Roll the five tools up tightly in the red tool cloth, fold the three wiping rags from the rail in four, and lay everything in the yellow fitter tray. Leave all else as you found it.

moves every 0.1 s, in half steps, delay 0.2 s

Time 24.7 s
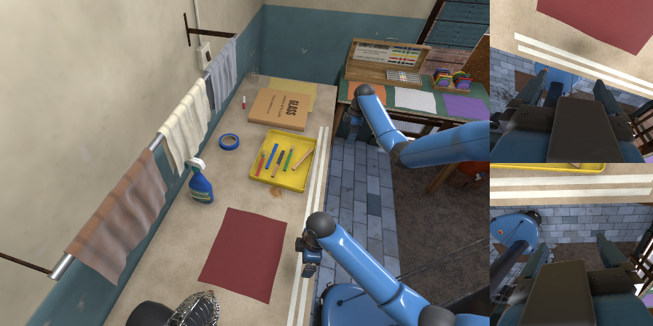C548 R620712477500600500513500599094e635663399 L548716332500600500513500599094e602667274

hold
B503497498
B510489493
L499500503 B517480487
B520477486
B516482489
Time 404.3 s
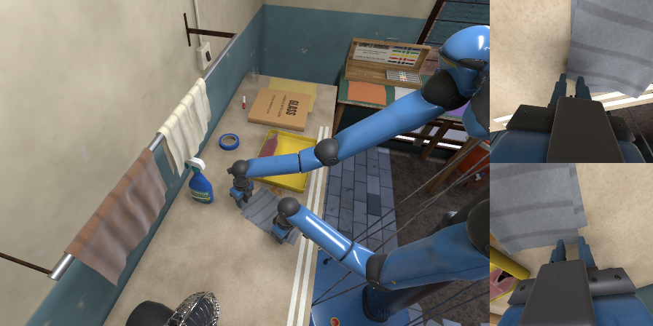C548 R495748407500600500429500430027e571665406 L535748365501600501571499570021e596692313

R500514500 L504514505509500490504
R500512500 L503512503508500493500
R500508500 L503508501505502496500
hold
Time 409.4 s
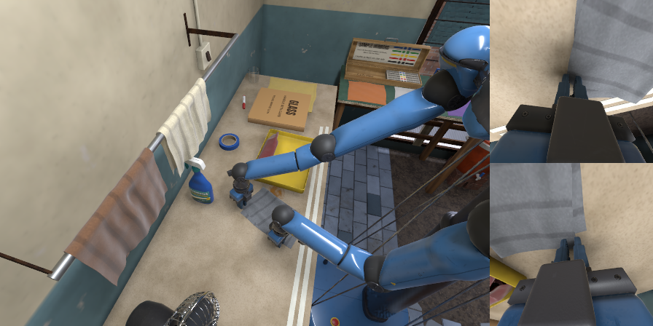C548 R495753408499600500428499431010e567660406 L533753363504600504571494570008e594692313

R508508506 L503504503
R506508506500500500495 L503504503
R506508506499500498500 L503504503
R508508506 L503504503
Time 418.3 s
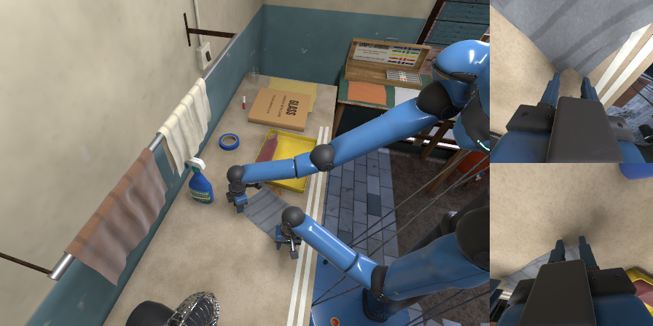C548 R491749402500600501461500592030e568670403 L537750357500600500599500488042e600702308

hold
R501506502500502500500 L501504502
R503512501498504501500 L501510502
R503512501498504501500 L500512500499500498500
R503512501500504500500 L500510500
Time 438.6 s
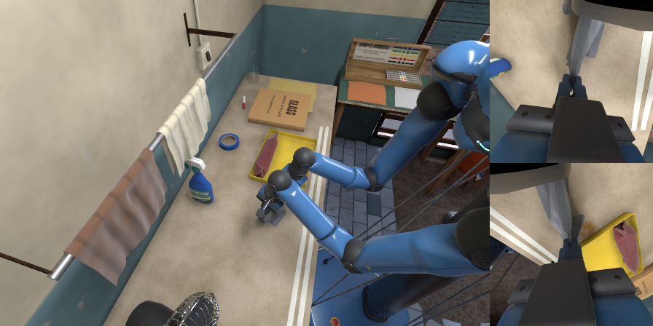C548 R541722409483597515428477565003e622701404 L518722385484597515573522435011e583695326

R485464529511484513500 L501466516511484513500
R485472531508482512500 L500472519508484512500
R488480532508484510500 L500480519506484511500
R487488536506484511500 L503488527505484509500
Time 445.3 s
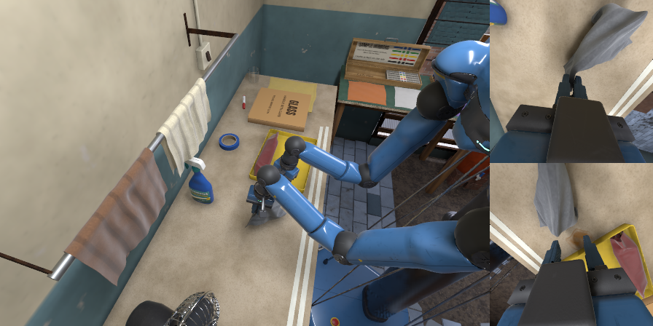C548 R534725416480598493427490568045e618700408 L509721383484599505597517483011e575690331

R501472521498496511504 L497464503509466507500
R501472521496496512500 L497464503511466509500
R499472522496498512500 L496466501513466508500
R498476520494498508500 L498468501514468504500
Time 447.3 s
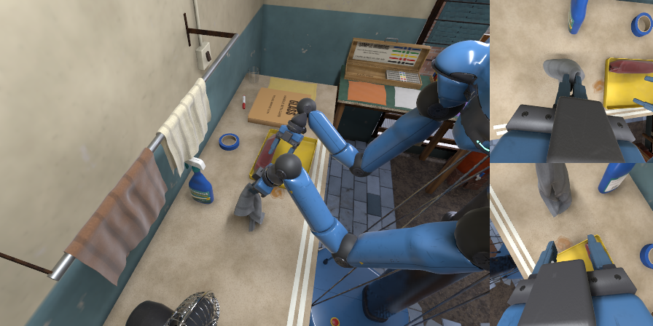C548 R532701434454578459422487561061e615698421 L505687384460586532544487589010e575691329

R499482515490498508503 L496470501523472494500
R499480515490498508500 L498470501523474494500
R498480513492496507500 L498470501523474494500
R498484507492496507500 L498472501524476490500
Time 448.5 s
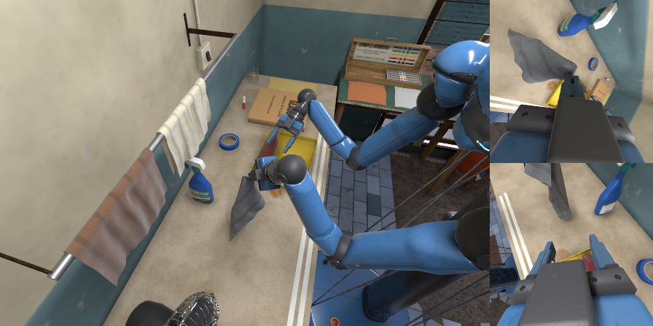C548 R530691438447562442421487560067e613696427 L505669384462575554481437575004e569688327

R497486497494498506500 L502476499524482479500
R499486496493496505500 L502476499524482479500
R499486496493496505503 L499476498522482478500
R499488498493498505500 L500474500522482478500
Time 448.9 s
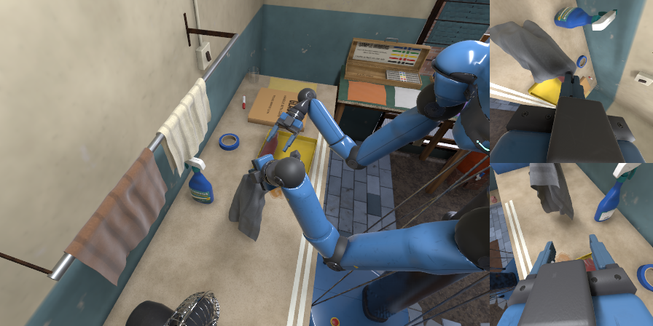C548 R530688437445556438420487559067e613696428 L505664384466571562460430559004e566687325

R499488496493498505500 L502476499524484477500
R498490494494498506500 L504480499521484476500
R497492492496500506500 L502484499519486476500
R497492491497500503500 L502486499519488476500
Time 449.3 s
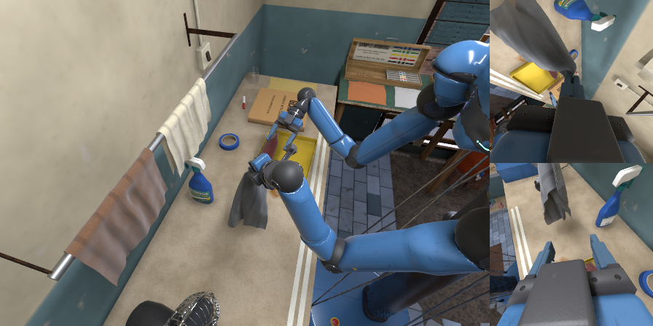C548 R529685436444551434419487558070e613696428 L505659384470566569441430540004e564686324

R496492489494498502500 L502488499521488476500
R497494491495498504500 L502488499521488476500
R497494492497498503500 L502488499519488474500
R499492490497498503500 L504486499519488474500
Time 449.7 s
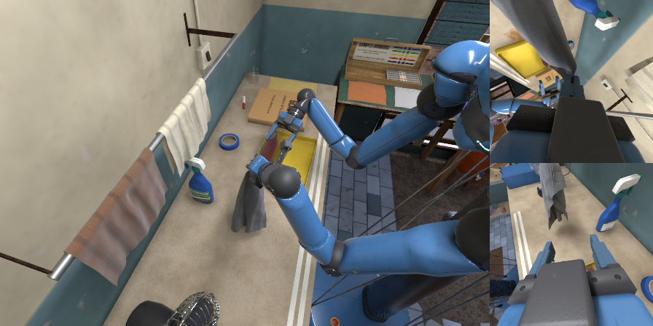C548 R528684434444547432419487558070e613696428 L506656384474560576425438523004e563687321

R499492490495500504500 L502486499517490477500
L502492499510494486500
hold
R500500500
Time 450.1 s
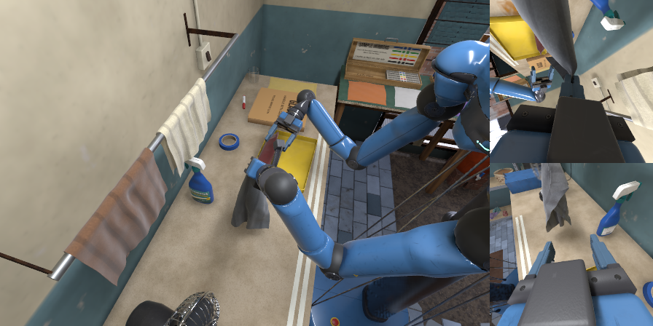C548 R528683432443544431419487558070e613696427 L506654384478555581415449511004e562687319

hold
hold
R499496496499498503500 L502494499509496489500
R497494492497498503500 L502488499516492478500
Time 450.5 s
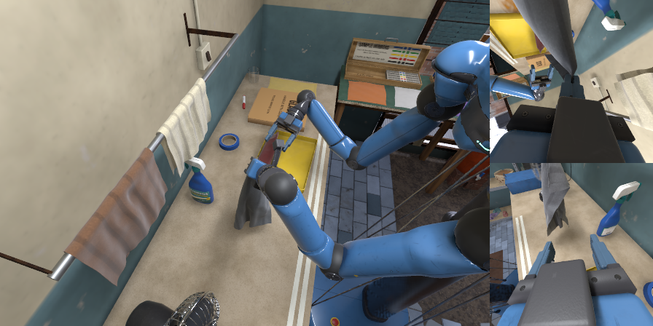C548 R528683432443544431419487558070e613696427 L506654384478555581414449511004e562687319

R497492491497500503500 L501486497518490473500
R497492491495500504500 L501486497518490473500
R499492490495498504500 L502488499518492473500
R499494492497498503500 L502488499517494475500
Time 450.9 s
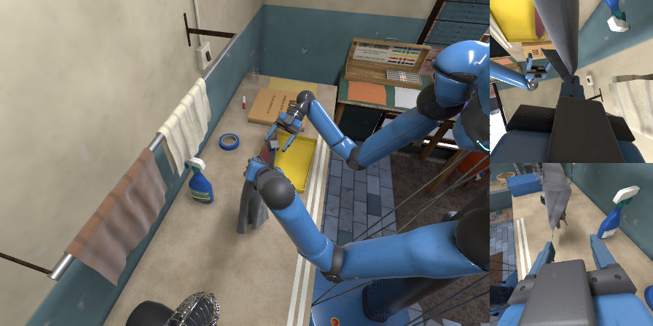C548 R527681431442540429419486558070e613697426 L506651384482548586406466499004e562687317

R498496494 L502492499510496486500
R499498498
hold
L500498500500500500500
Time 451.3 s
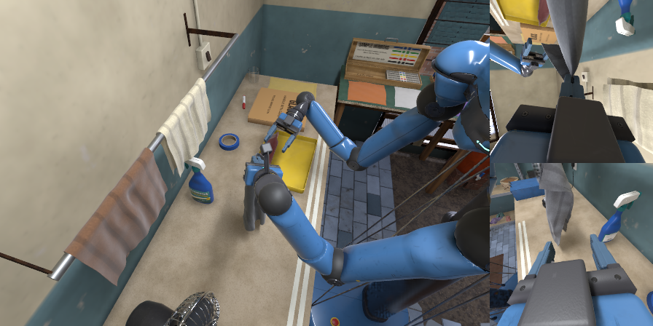C548 R527681429443539428419486557070e613697426 L507650384485543589403478494004e562687316

hold
hold
hold
hold
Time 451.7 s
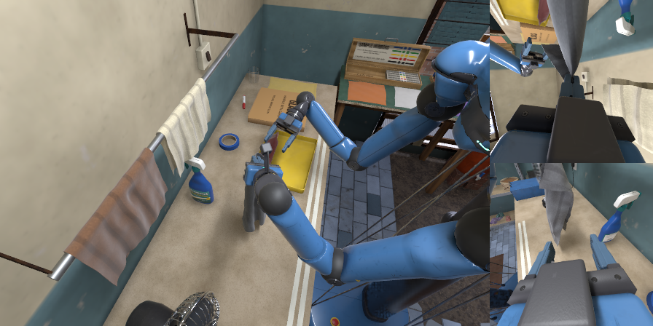C548 R527681429443539428419486557070e614697426 L507649384485543589403478494004e562687316

hold
hold
hold
hold
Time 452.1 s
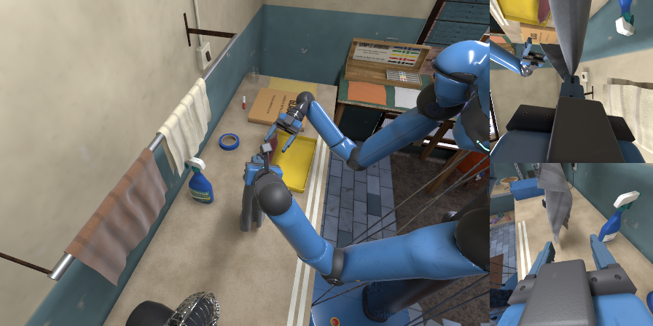C548 R527681429443539428419486557070e614697426 L507649384485543589403478494004e562687316

hold
hold
hold
hold
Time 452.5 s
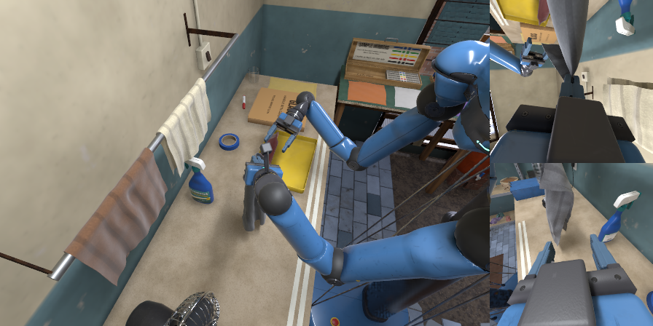C548 R527681429443539428419486557070e614697426 L507649384485543589403478494004e562687316

hold
hold
hold
hold
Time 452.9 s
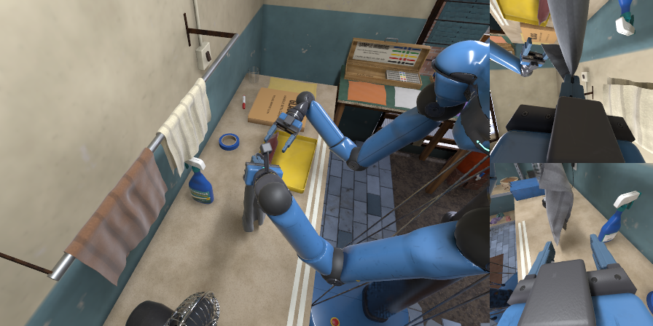C548 R527681429443539428419486557070e614697426 L507649384485543589403478494004e562687316

hold
hold
hold
hold
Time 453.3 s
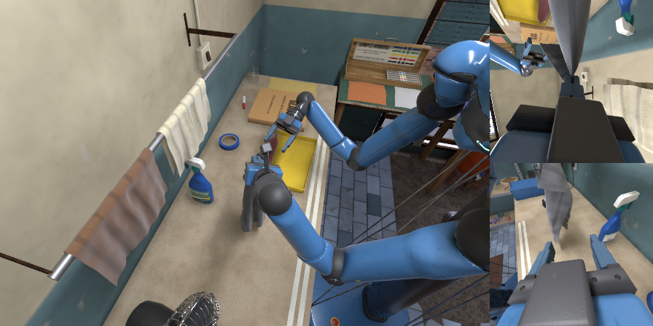C548 R527681429443539428419486557070e614697426 L507649384485543589403478494004e562687316

hold
hold
hold
hold
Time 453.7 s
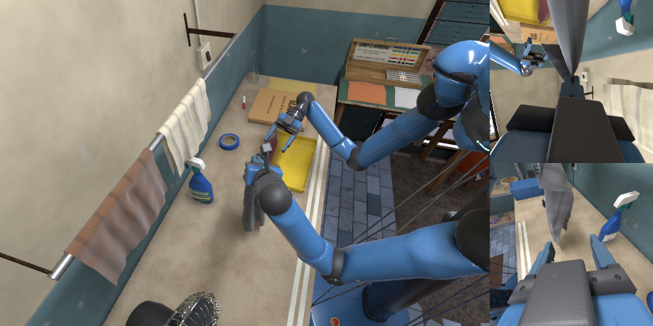C548 R527681429443539428419486557070e614697426 L507649384485543589403478494004e562687316

hold
hold
hold
hold
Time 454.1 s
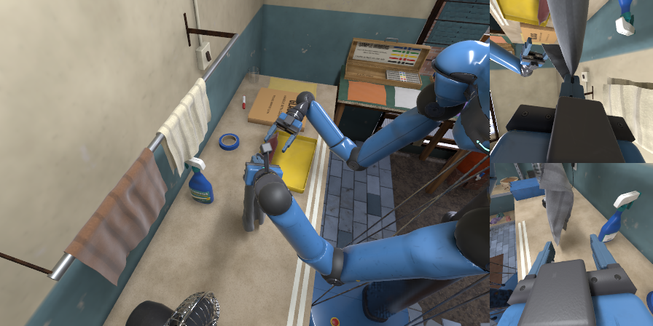C548 R527681429443539428419486557070e614697426 L507649384485543589403478494004e562687316

hold
hold
hold
hold
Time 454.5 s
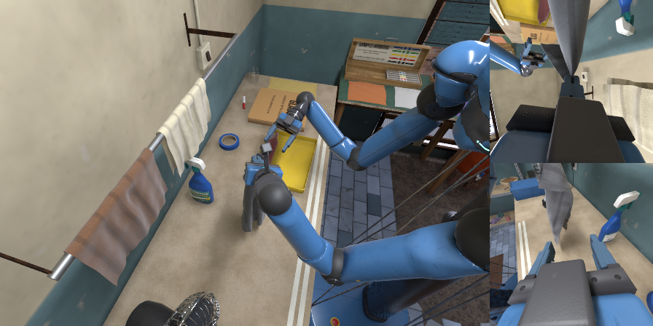C548 R527681429443539428419486557070e614697426 L507649384485543589403478494004e562687316

hold
hold
hold
hold
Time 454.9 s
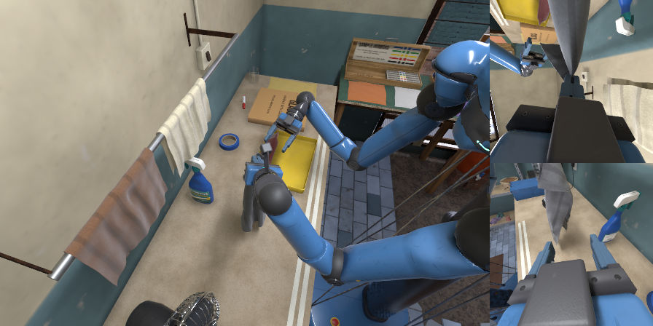C548 R527681429443539428419486557070e614697426 L507649384485543589403478494004e562687316

hold
hold
hold
hold
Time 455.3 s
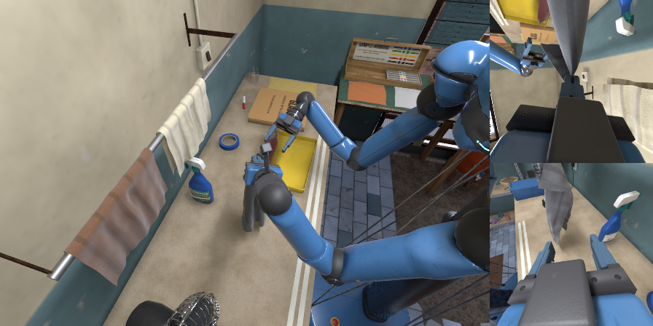C548 R527681429443539428419486557070e614697426 L507649384485543589403478494004e562687316

hold
hold
hold
hold
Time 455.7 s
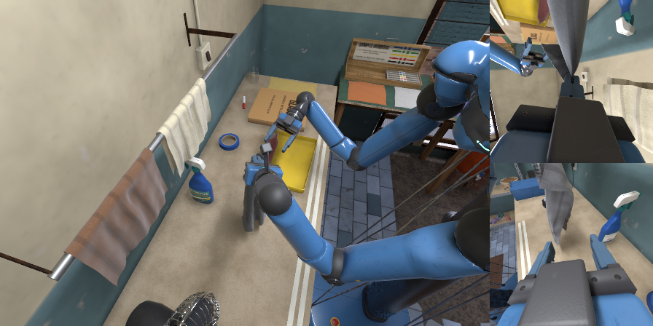C548 R527681429443539428419486557070e614697426 L507649384485543589403478494004e562687316

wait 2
R499498498498504501497 L500500500500498500500
R501496496496506501495 L499500503500496500500
R501492491494510502500 L495498504500494500500
R500488487492514501500 L491498505500492500500
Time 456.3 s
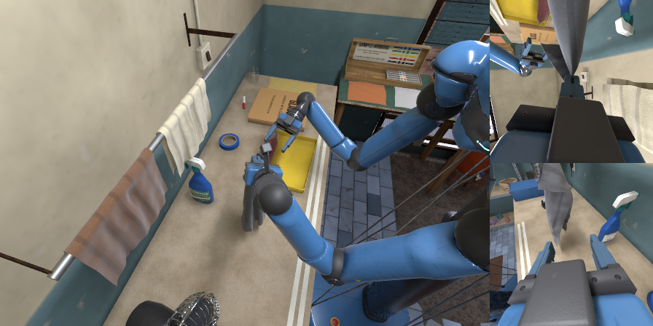C548 R527680429441537429421486559070e614697425 L506650384483543589403478493004e563688316

R499484485490518501500 L489500506500490500500
R499482484489522504496 L486500507500488500500
R496482482489524504500 L486498507500486500500
R497482480488526502500 L486498507500484500500
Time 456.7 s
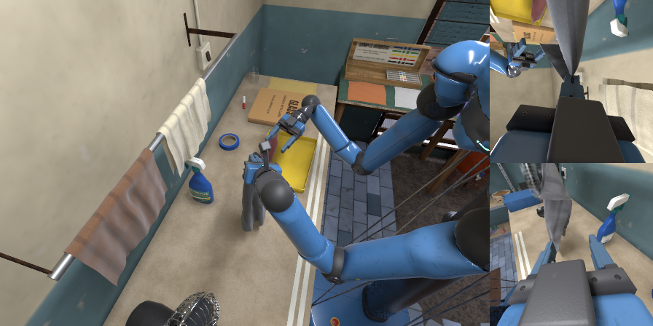C548 R526677426431532435430490570061e620700420 L504650385477543587404478485004e563688317

R497480478488528502500 L484500508500484500500
R496478476488528502495 L484500510500486500500
R497478478491526503500 L486500509500486500500
R497482478492526503500 L486500507500486500500
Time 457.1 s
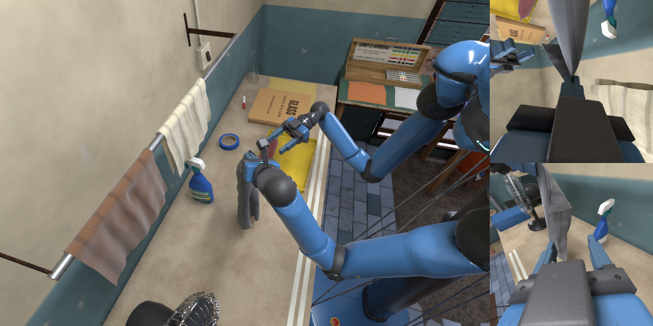C548 R525673421418525449446496584056e628702412 L500650387467543584406478475004e564688319

R495484479494524500500 L487500506500488500500
R495484479496522499497 L489498506501490502500
R492484477498522501500 L493498505500492500500
R490486476503522501500 L496500501
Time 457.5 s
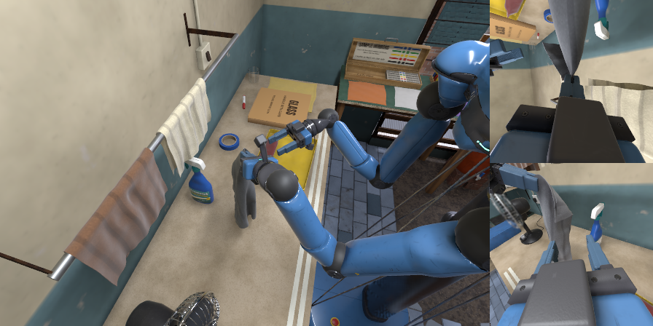C548 R524669416410523464463500593053e634703407 L497649389460543581409478466004e565688321

R485486476508524504500 L498500501500498500500
R481486475510524505497
R478484474513524506500
R476486474515524506500
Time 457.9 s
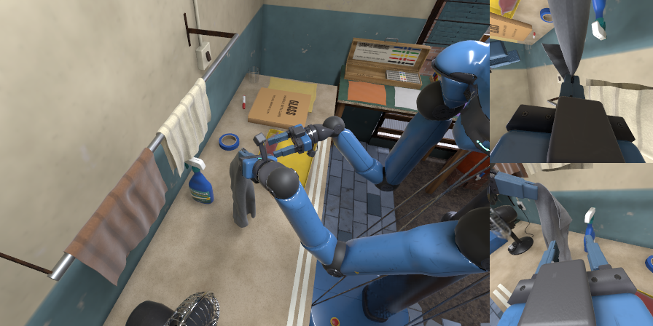C548 R521666411404522482480495598050e637703405 L497650389458543580409478464004e565688322

R476486474515524507500
R475486477513522508497
R478488480513518506500
R482492485512516504500
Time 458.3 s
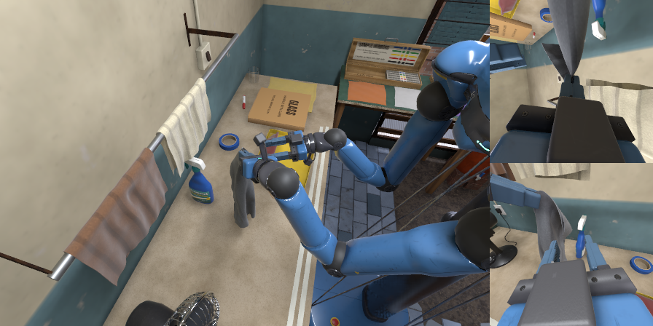C548 R515663405402518501498484599047e635703405 L497650389458543580409478464004e565688322

R488494489510512505500
R493496492506506504500
hold
R500498500500502500500
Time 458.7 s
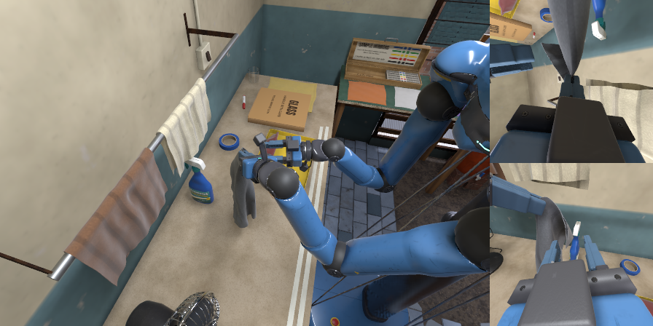C548 R512662402402514511508477597047e632703404 L497650389458543580409478464004e565688322

hold
hold
hold
hold
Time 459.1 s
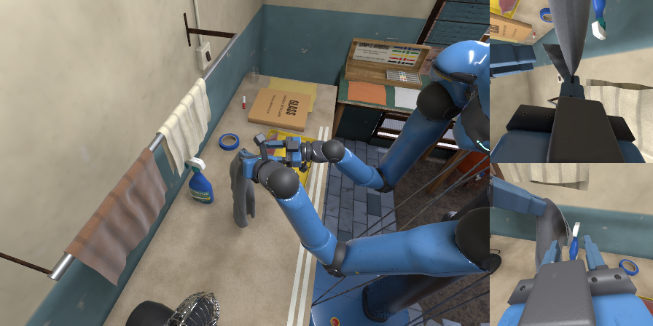C548 R512661402402514512509477597047e632703404 L497650389458543580409478464004e565688322

hold
hold
R492500501500500500496
R481502500500500500493
R469506502
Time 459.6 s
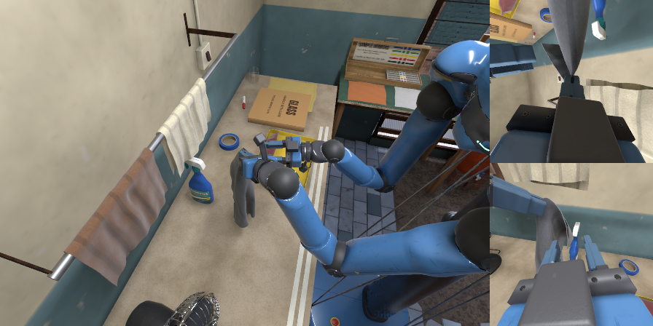C548 R511661403402514512509477597047e631703404 L497650389458543580409478464004e565688322

R459506504500500500491
R454508503
R456508502500500500497
R467506503
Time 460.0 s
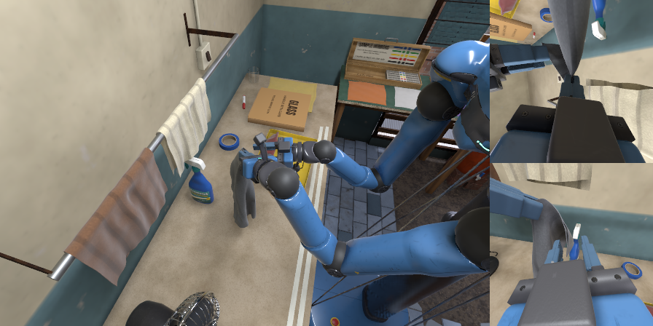C548 R503663403402514512509477597038e625702403 L497650389458543580409478464004e565688322

R479502501
R489500500
hold
hold
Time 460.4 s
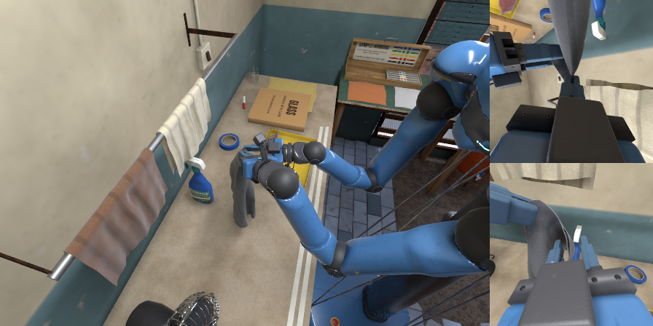C548 R497664403402514512509477597035e621701403 L497650389458543580409478464004e565688322

R503498501500500500488
hold
R500500500
hold
hold
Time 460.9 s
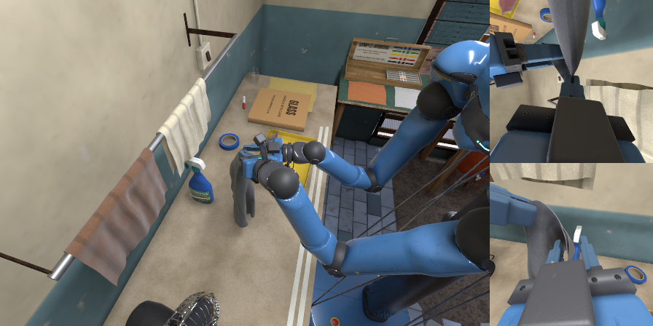C548 R497664404402514512509477597034e621701403 L497650389458543580409478464004e565688322

hold
R500500500500500500488
hold
R502498499500500500489
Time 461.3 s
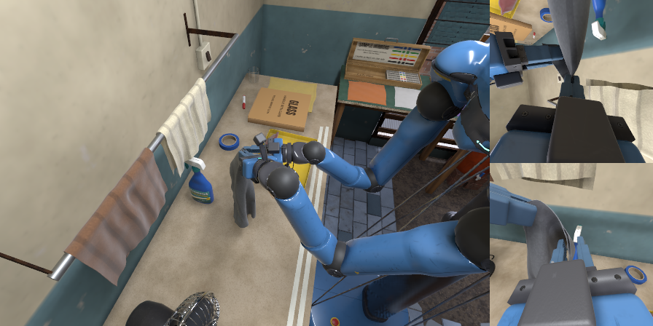C548 R497664404402514512509477597017e621701403 L497650389458543580409478464004e565688322

R502498499
hold
R500500500
hold
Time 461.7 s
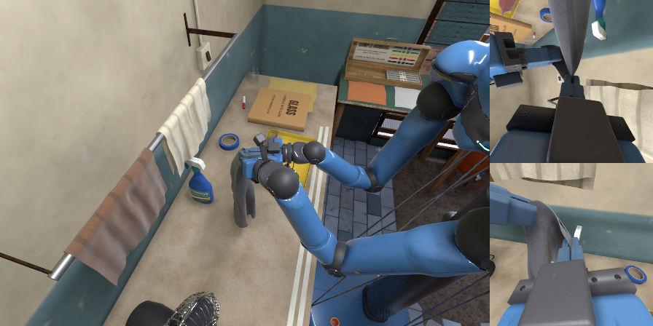C548 R497664403402514512509477597006e621701403 L497650389458543580409478464004e565688322

hold
hold
hold
hold
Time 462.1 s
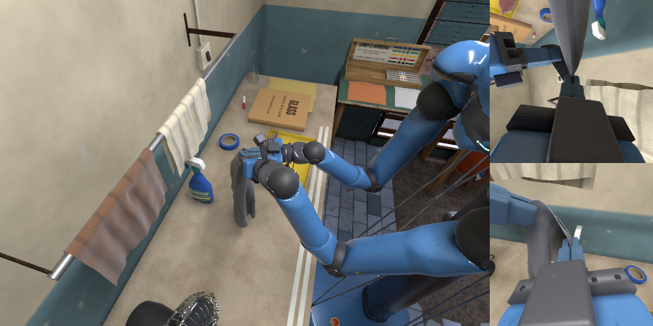C548 R497664404402514512509477597006e621701403 L497650389458543580409478464004e565688322

hold
hold
hold
hold
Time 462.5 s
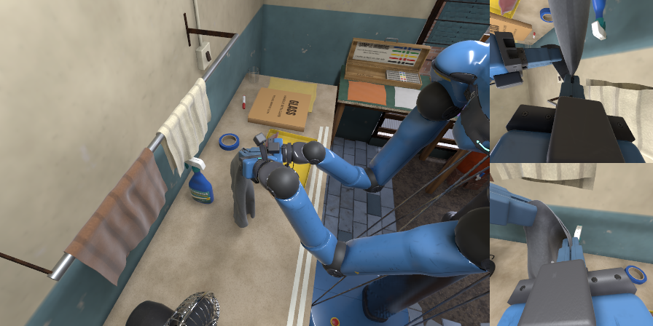C548 R497664404402514512509477597006e621701403 L497650389458543580409478464004e565688322

hold
hold
hold
hold
hold
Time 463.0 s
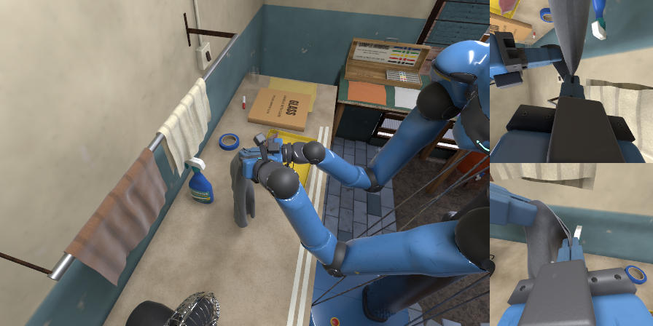C548 R497664404402514512509477597006e621701403 L497650389458543580409478464004e565688322

hold
hold
hold
hold
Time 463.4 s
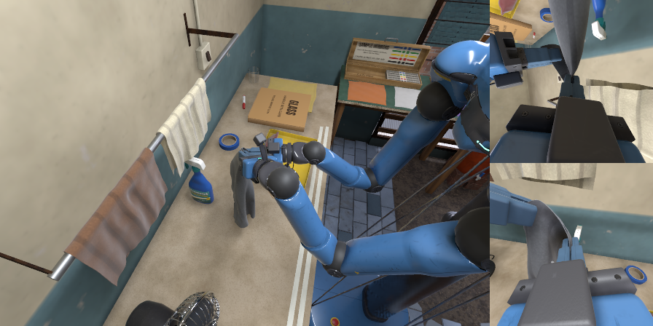C548 R497664403402514512508477597006e621701403 L497650389458543580409478464004e565688322

hold
hold
hold
hold
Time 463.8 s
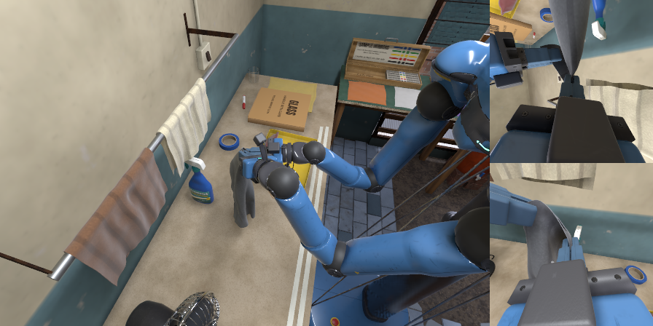C548 R497664404402514512509477597006e621701403 L497650389458543580409478464004e565688322

hold
hold
hold
hold
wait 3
